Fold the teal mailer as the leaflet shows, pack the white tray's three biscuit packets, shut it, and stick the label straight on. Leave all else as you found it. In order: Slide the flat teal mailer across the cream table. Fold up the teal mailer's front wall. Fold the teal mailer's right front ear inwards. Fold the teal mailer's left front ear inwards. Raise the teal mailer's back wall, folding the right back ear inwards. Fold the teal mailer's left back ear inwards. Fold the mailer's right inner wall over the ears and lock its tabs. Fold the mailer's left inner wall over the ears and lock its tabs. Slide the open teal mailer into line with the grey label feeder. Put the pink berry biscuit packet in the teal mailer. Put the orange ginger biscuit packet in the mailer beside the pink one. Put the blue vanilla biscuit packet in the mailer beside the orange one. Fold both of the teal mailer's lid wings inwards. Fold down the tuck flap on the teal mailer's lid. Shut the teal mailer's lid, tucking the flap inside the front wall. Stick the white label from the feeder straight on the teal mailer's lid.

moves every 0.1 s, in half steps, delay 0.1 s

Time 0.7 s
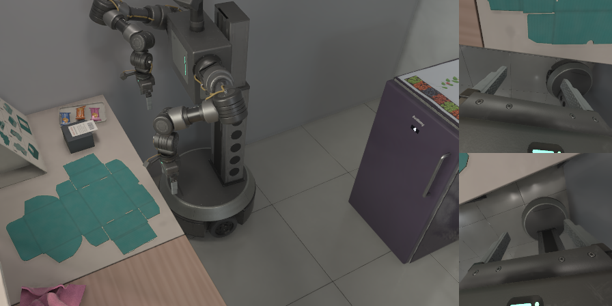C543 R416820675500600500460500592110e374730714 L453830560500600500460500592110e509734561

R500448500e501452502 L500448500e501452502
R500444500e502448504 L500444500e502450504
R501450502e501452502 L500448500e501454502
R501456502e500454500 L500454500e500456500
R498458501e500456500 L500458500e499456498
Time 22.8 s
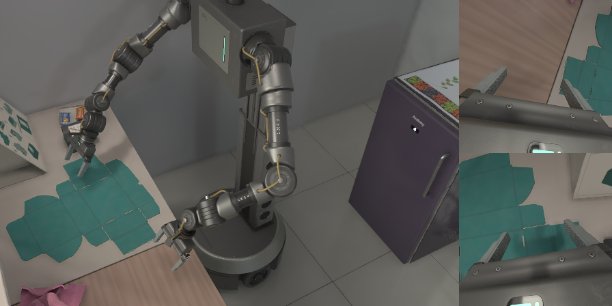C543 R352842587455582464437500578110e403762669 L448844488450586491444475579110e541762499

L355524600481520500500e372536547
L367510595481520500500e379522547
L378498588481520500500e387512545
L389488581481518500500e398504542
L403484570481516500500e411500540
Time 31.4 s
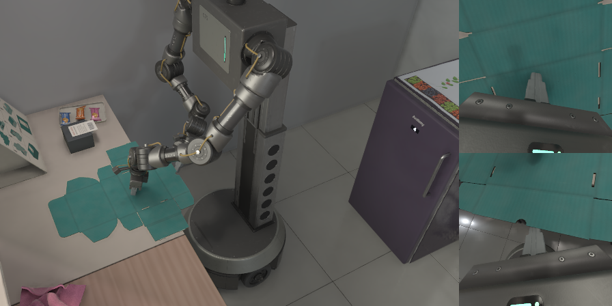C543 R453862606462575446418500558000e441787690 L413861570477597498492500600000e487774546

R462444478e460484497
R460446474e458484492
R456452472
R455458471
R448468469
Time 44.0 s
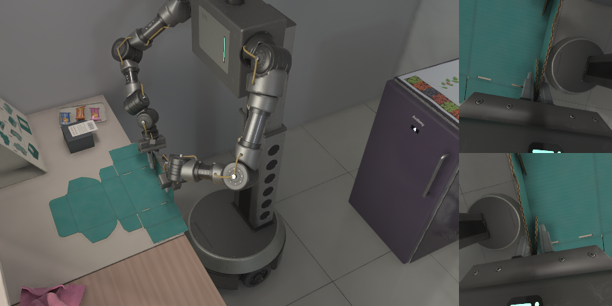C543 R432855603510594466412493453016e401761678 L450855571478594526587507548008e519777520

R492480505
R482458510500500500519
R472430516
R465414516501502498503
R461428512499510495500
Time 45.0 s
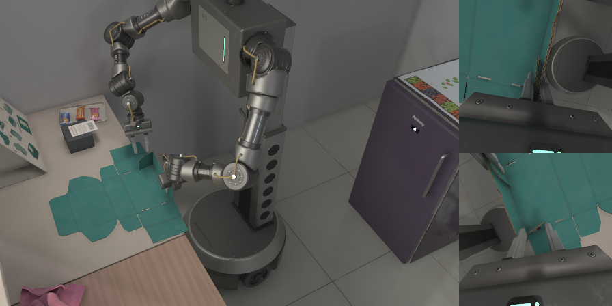C543 R419836607513591462404503473039e393749689 L450855571478594526588507548008e519777520

R456494504495536481500
R457494502495536481500 L500500500501500503500
R454494503495536481500 L502504501496498511500
R456492504495536481503 L505508503491496520500
R456492504497536482500 L508510502487496525500e556508496
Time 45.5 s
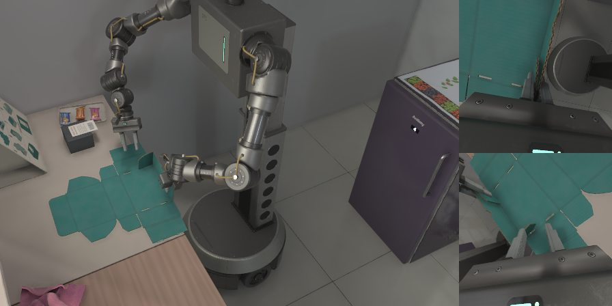C543 R407834608515587453402520506039e394749698 L450855571471593523586515548008e523778520

R457492502497536482500 L510514503486496527500e557506499
R455492501497536482500 L510516503486496527500
R454494503495536481500 L508518502488496523500
R454494503495536481500 L507514500492498514500
R454494503494536483500
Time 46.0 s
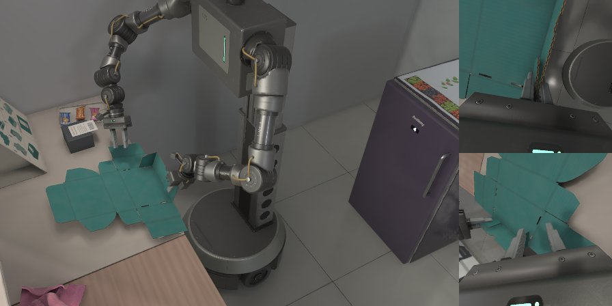C543 R396832609513583446413536534042e395748702 L452857572451586513579537549008e534779521

R454494503497536482500 L504506498498500499500
R454494503497536482500
R454494503495536481500e501498510
R457498502494536483500
R458506501492532482500
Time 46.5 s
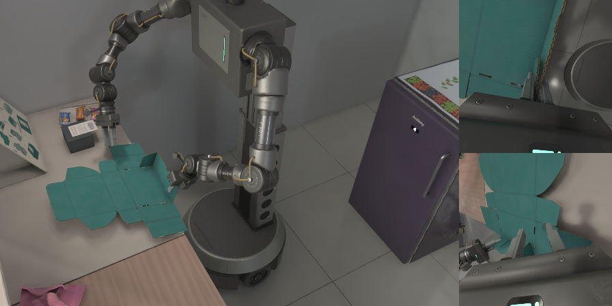C543 R385831610508579439434550556042e396749705 L452857572451586513579538548008e535779521

R460520497490524482500
R465550489482510480500
R471570483473498482500
R482556487479494488500
R491524495
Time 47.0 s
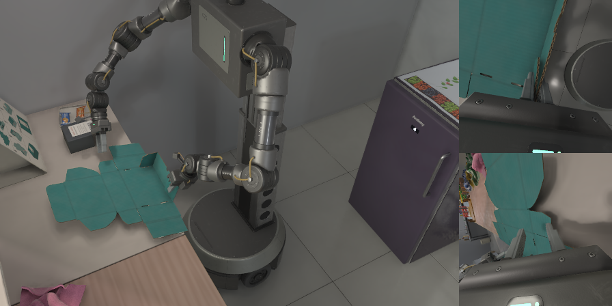C543 R377841607514568428447566553042e399755699 L452857572451586513579538548008e535779521

hold
hold
hold
R495526497507502497500
R491550495510506494500
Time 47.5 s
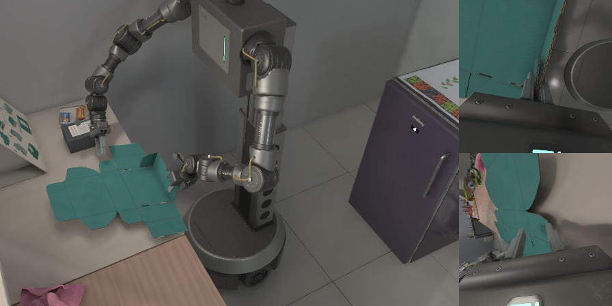C543 R377842607515567427447568552042e399757696 L452857572451586513579538548008e535779521

R498556485510506492500
R504542477505504491494
R512514468500500493500
R519490467498500496500
R521468473497500498494
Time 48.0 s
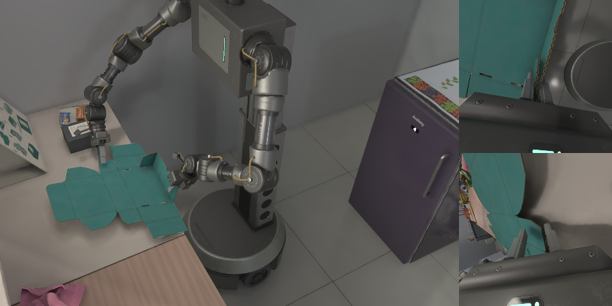C543 R377851602518569430453569556036e401760683 L452857572451586513579538548008e535779521

R521458480500500500500
R517464482511502504494
R513478487524504510500e483478509 L498504499500500500500
R511486486532506512494
R508492486534506513500
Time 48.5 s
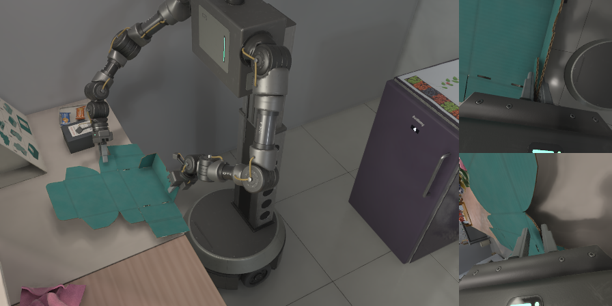C543 R381844598513576437452561563019e399758687 L452857572451586512579538549008e535779521

R508492486536506514494 L500504500
R507494488536506514500
R508496486536508514496
R505498487536508514500
R504498489537508513500
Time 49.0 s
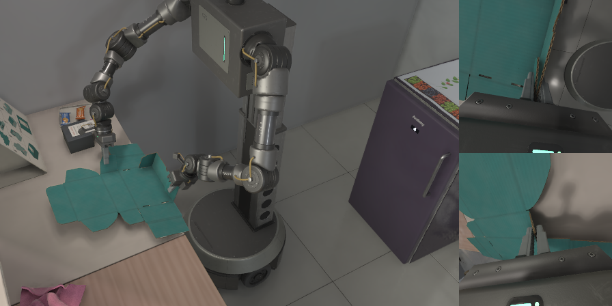C543 R384842595499593464451530581007e396753675 L452857572451586512579538549008e535779521

R505498487537508513500
R505498487537508512500
R504498489534508513500
R502498492524506510500
hold
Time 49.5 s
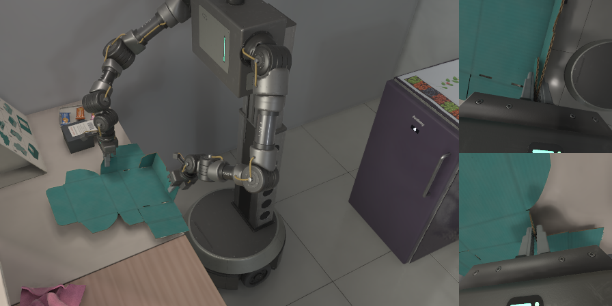C543 R385842592487599491454502589007e398751655 L452857572451586512579538549008e535779521

hold
R499502502501500498497
hold
hold
hold
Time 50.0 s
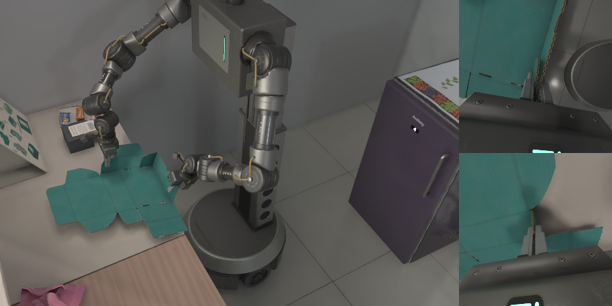C543 R385842592488599493454501589003e399751654 L452857572450586512578538549008e535779521

hold
R497498501499500502497
hold
R497500501500502500500
R496500500502502501504
hold
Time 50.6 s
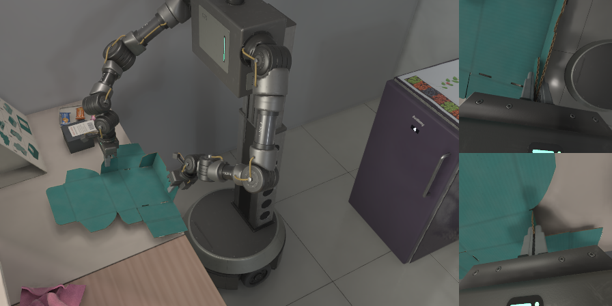C543 R385842592488599492453501588002e399751654 L452857572450586512578538549008e535779521

hold
R497500501
hold
R497500501500502500500
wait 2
R501508503494502515500e497506521 L502504497503500490500
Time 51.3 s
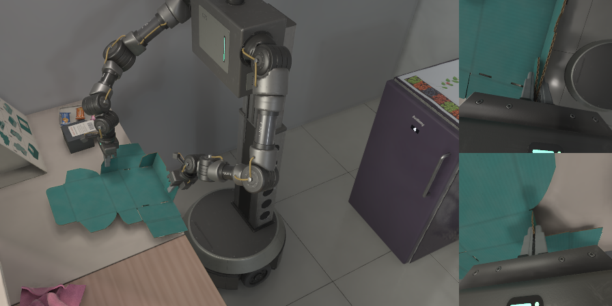C543 R385842592488599492453501588002e399751654 L452857572450586512578538549008e535779521

R505514503488502528500 L500500496508500482500
R510518506484502535500 L499498495509500477500
R512516507481502535500 L498498496509500477500
R519512511482500534500 L498498496509500477500
R524508514483500532500 L496496495511498478500
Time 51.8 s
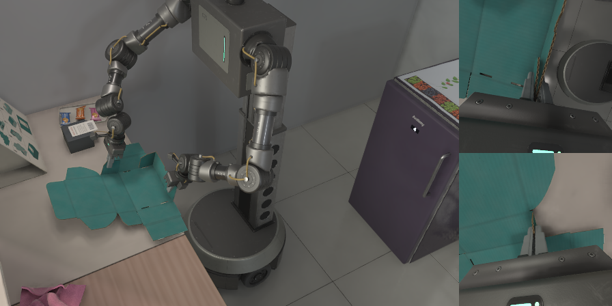C543 R387845593465592482454500589003e399756665 L451856572463591519583524551008e528778520

R532506517486500524500 L495496497511496478500
R536504517490498517500 L493494496509496480500
R543506518493496508500
R545512518e500504507 L489496498502498497500
R551518516500494496500e504506505
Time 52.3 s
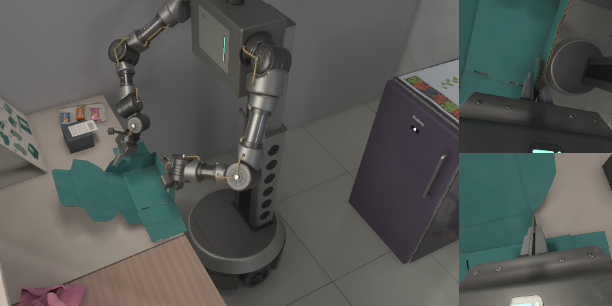C543 R392845597448582475457500590003e400758671 L452855571478594525585506552008e520777521

R555522514e507510500
R553528513502492492504 L487498499
R548536512
R542542508
R532546505
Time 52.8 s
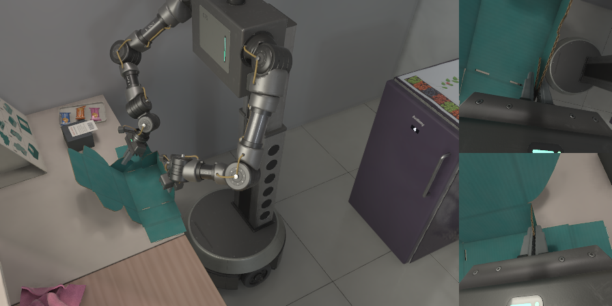C543 R400848601447581475457500591003e401759671 L452855571478594526585506552008e520777521

R521542501
R513538501
hold
hold
R502516497
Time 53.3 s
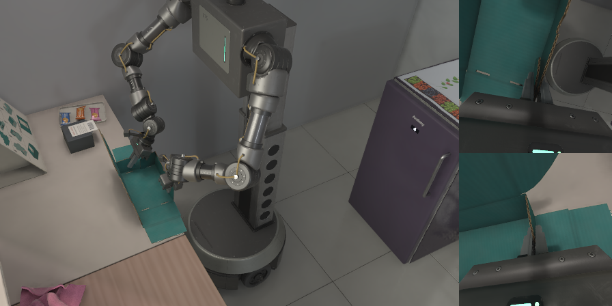C543 R405854602448582474455500589003e403761669 L451855571477594525585507553008e520777521

hold
L495500501502498501500
hold
R501514498500498496490
R503518499
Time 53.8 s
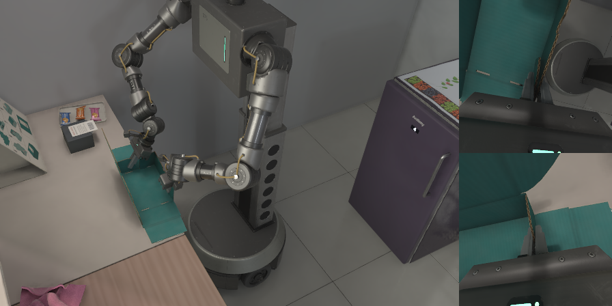C543 R405854602449582474455500589002e403761669 L451855571477594525584507553008e520778521

R505522499
R507524500
R507526500
hold
hold
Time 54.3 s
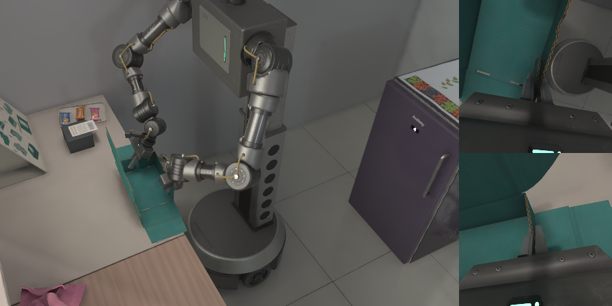C543 R405855603447581474456500590002e403762668 L451855571477594525584507553008e520778521

hold
L495498501502500501508
hold
hold
hold
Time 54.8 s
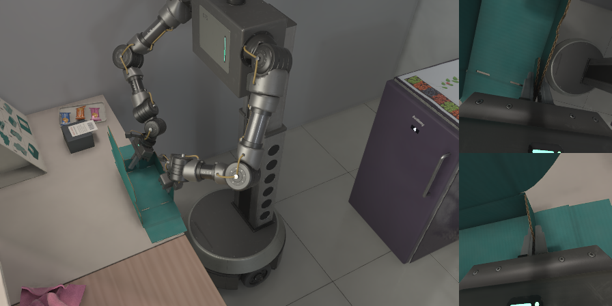C543 R405855603447581474456500590002e403762668 L451854571476594525584507553015e520778521

L499498497500502500515
L498484492500514500500
L496462486500524500507
L495436474500520500500
L492420463503508499500
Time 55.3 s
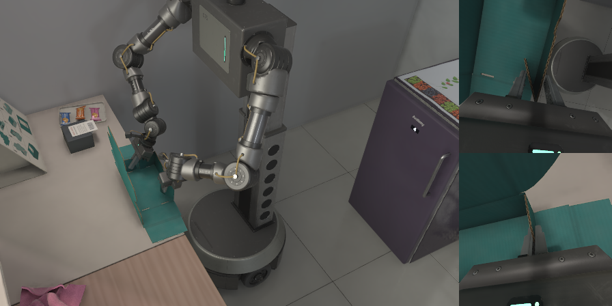C543 R405855603448581474456500590002e403762668 L450849570478594527589508544037e517774517

L487434451508494502500
L485462440515484506503
L484490433522478511500
L483504427525474513500
L481508422526472515500
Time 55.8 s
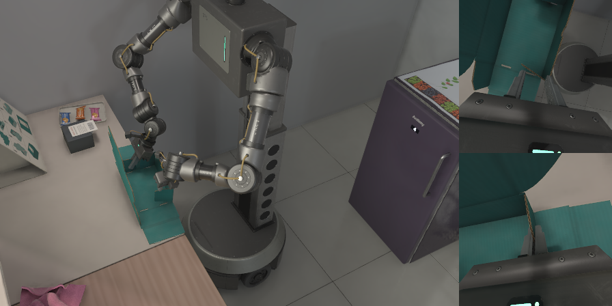C543 R405855602448581474456500590002e403762668 L448838558473590533586507551040e523770509

L480510421526474515500
L480510421524474514500
L479510422524474514500
L471516427524472514500
L461522433521474515500
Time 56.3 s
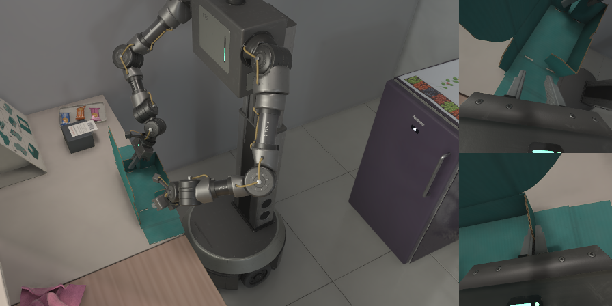C543 R405855602448581474456500590002e403762668 L443840537452576544570503572040e535768506

L438536444519476516500
L425544458514480515500
L442534477508486510500
hold
L494504499
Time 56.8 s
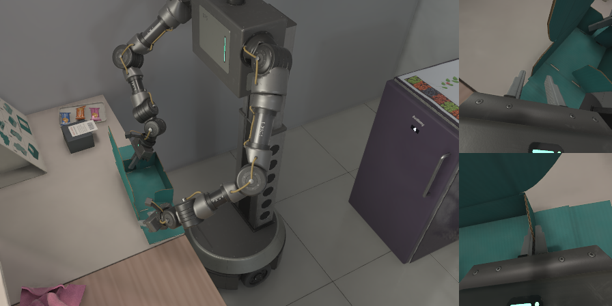C543 R405855602448581474456500590002e403762668 L431848527437564544557500582040e526771511

hold
hold
hold
hold
L496504500
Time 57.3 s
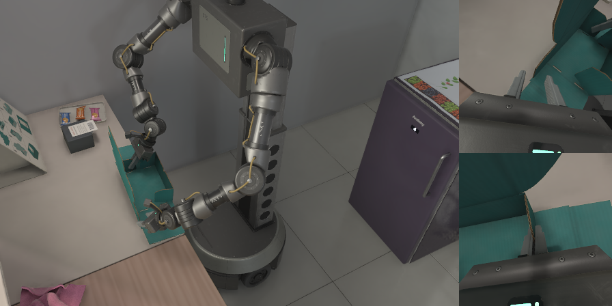C543 R405855602448581474456500590002e403762668 L430848527437564543557500582040e526772511

L494504499
hold
hold
hold
L485510517500502500500
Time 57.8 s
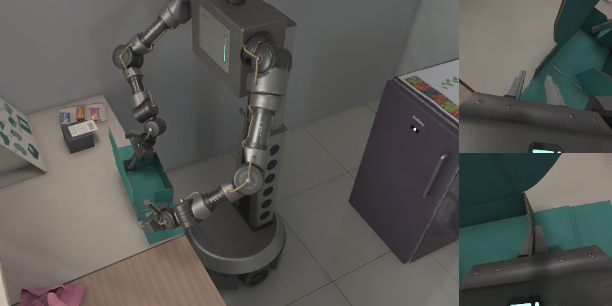C543 R405855602448581474456500590002e403762668 L430848527437564543557500582040e525772511

L472518535500502500495
L471520545
L480518542498496496481
L499514537497486493500
L516506533495478492491
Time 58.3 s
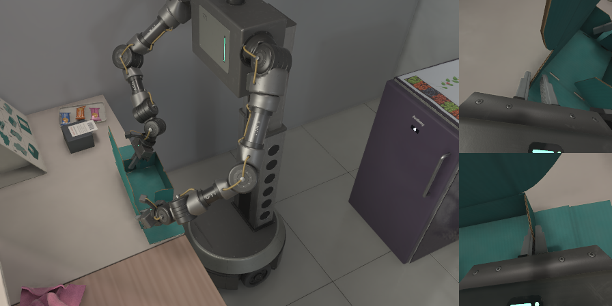C543 R406855602448581474455500590002e403762668 L425852536437566541554500584016e522775517

L521504524494470490500
L512502519494466487500
L506502517496464484500
L504502516496464484500
L504502516496464484500
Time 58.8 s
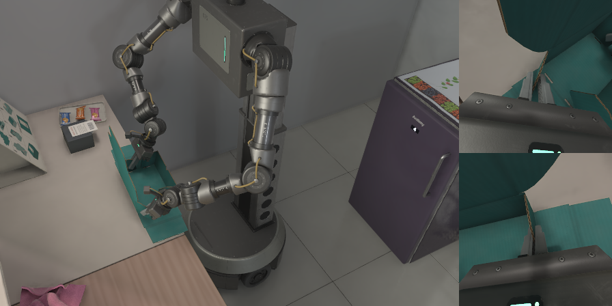C543 R406856602448581474455500589002e403762668 L429852541436575520529499596012e533781524

L502500515496464484500
L501500517498462485500
L501502517498462485504
L499504521499464483500
L496502523500464484500
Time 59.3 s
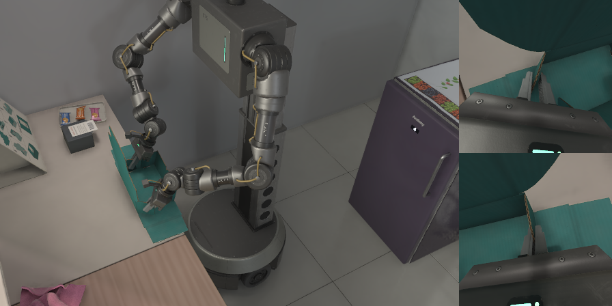C543 R406856602448581474455500589002e403762668 L430852545444583499498500600016e534786534

L495502525502464485500
L494500526505464487507e478510538
L492498530511466493500
L489498535518468497508
L484500542519472500500
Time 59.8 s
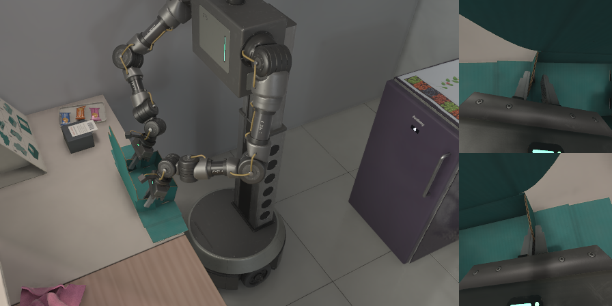C543 R406856602448581474455500589002e403762668 L429852551453588490472495596030e530789542

L479498543515478502506
L471500545509488501500
L464500546504496500500
L455500536
L452500525
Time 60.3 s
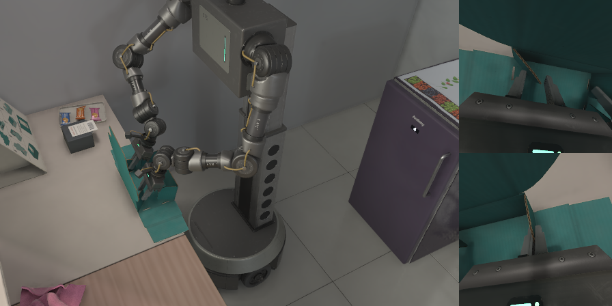C543 R406856602448581474455500589002e404762668 L423851562454588493459486590037e525790551

L456500511
L471502502
L502502489
L530502476
L545506459493500496500
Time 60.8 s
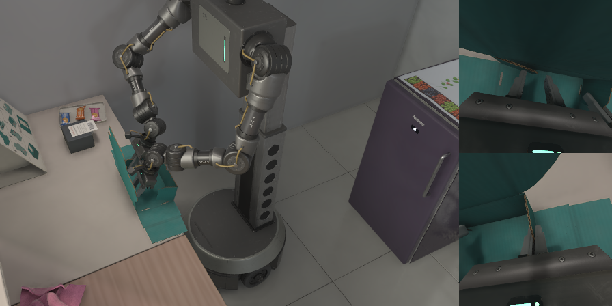C543 R406856602448581474455500589002e404762668 L418851563454588493460486590037e518789554

L543508447487500495500
L539512437482500492500
L534512439482500492500
L522508459
L508504482
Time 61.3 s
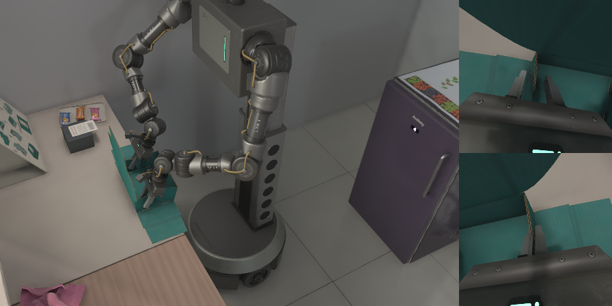C543 R406856602448581474455500589002e404762668 L428853550458589482459500591037e526789545

hold
hold
hold
hold
L516504512497498505509e514498480
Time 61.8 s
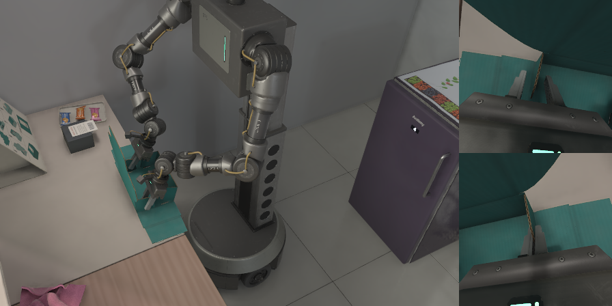C543 R406856602448581474455500589002e404762668 L429853550458589482459500591037e526789544

L536508526494496510500e528496472
L542516527493496512500
L531520518497496510500
L510522503
L491522492
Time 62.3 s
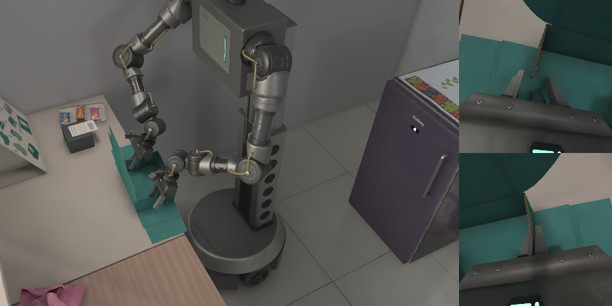C543 R406856602448581474455500589002e403762668 L436856554452585477457500590046e531788541

L479518485
L477520484498500499500
L483516485497500501460
L488512488499500502460
L493512491499500502460
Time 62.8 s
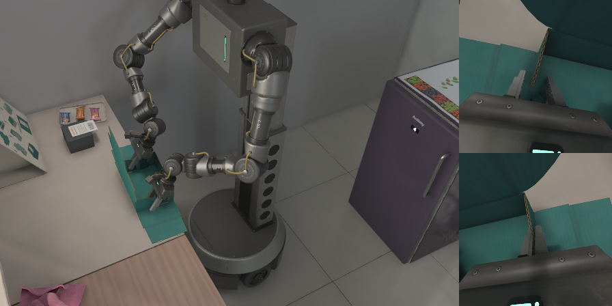C543 R406856602448582474456500590002e404762668 L432858552453585477456500590027e529788542

hold
hold
hold
hold
hold
R498502499500500500500
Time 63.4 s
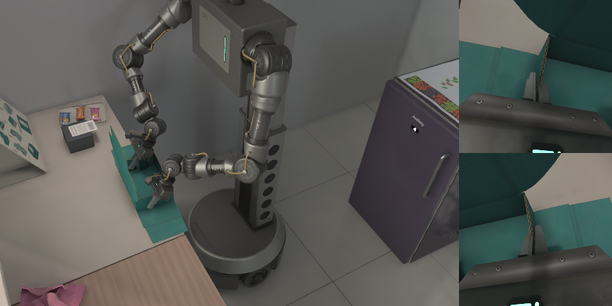C543 R406856602448581474455500589002e404762668 L432858551453585477456500590002e528788542

hold
hold
hold
R498502499500500500510
hold
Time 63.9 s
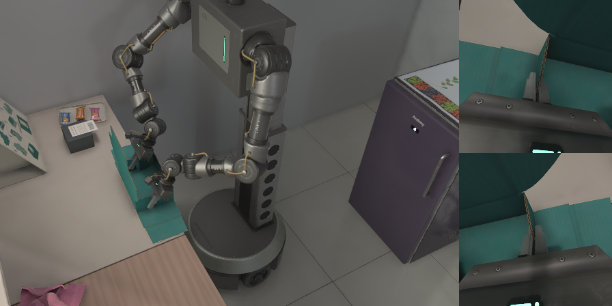C543 R406856602448581474455500589002e404762668 L432858551453585477456500590002e528788542

hold
hold
R501500498500500496503
R502498497503500488500
R504494498506500482500
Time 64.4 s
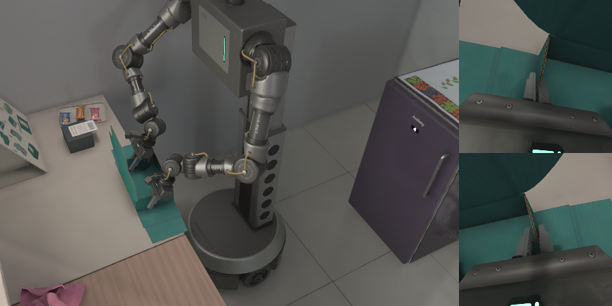C543 R406856602449582474455501589015e404762670 L432858551452585477456500590002e528788542

R502488497504502481500
R505486491501502482509
R510484483493502484500
R518484469487500487509
R523488458486500492500
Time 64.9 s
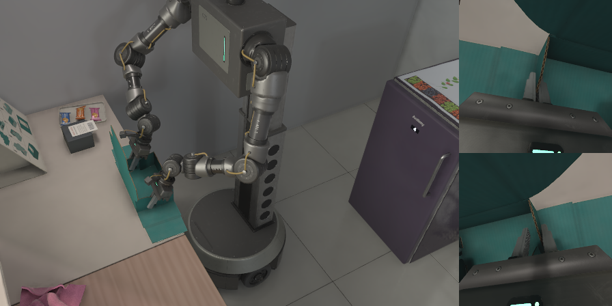C543 R407853600462589474456508590031e404763674 L432858551452585477456500590002e528788542

R519492448491500495505e507504472
R515496444e511506458
R505498445498500499500e513504454
R496500449
R487500455
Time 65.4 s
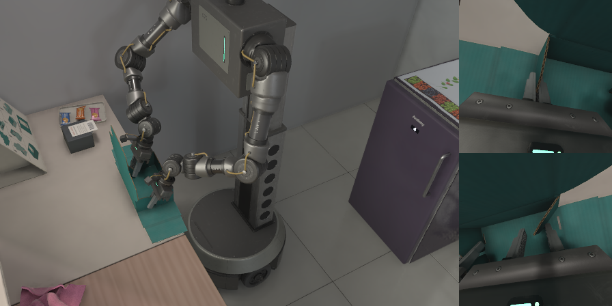C543 R411851588464588469457514589038e407764665 L432858551453585477456500590002e528788542

R481500465
R482500475
R487500487
hold
hold
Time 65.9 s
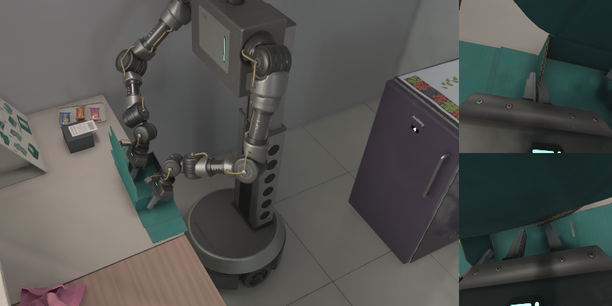C543 R408851581465588469457514589038e408764661 L432858551453585476455500589002e528788542

hold
R505496524
R510492550e482494545
R504488572e474488564
R491482574e471482569
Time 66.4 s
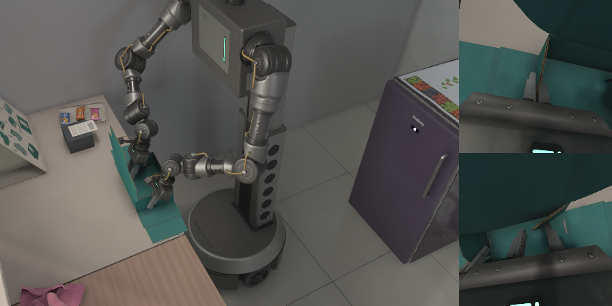C543 R409849589464588469457514589038e405763668 L432858551453585477456500590002e528788542

R484474574497500501500e469478577
R490468568492500502500e469472579
R503460558482502503500e470466578
R517454550474504505503
R524464549473504507500
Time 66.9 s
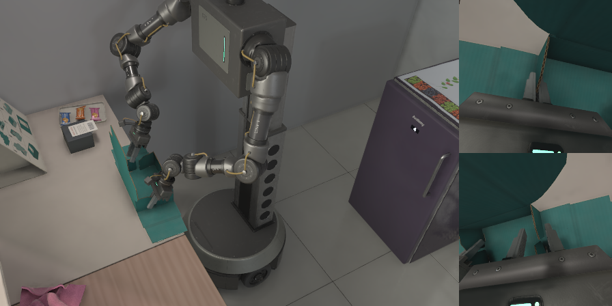C543 R408841605462583460457523588038e398756687 L432858551453585477456500590002e528788542

R520482556478506510500e500494535
R516498563483506513506e523524532
R512518577489506519500e555556549
R513534592491506523503e585578569
R513542600497506528500e606582579
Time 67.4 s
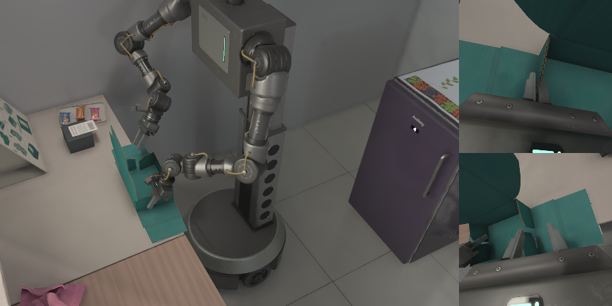C543 R412840620453574452459530586050e401759695 L432858551453585477456500590002e528788542

R514546601502506532500e615574580
R518548599511504532500e619566570
R519550597517504534500e622558561
R520550596522504534500e624550550
R521548589520504533500e618540540
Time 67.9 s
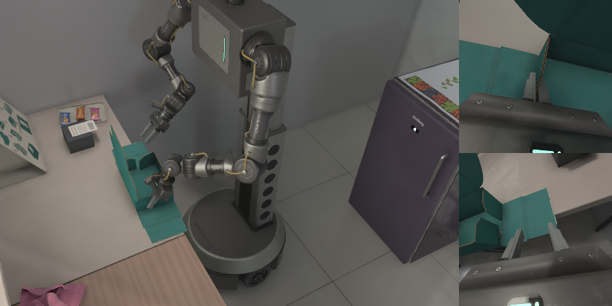C543 R416851644434563458456513589050e427775713 L432858551453585477456500590002e528789542

R515532560515502523500e582526523
R508514526
R501504503
hold
hold
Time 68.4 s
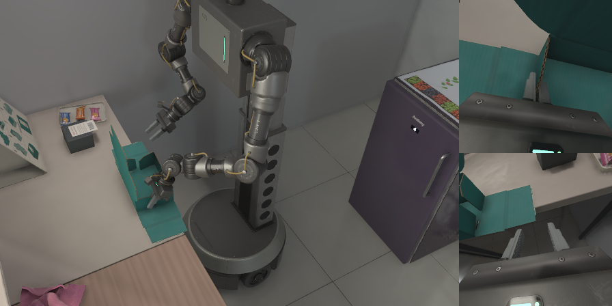C543 R419857654426557464456501590050e443781719 L432858551453585477456500590002e528789542

R495518497e511504497 L501508498499498502500
R487538495e518510492 L502508497499494502500
R482550494 L502508497499492502500
R484546495 L502508497499492502500
R490530497501502498500
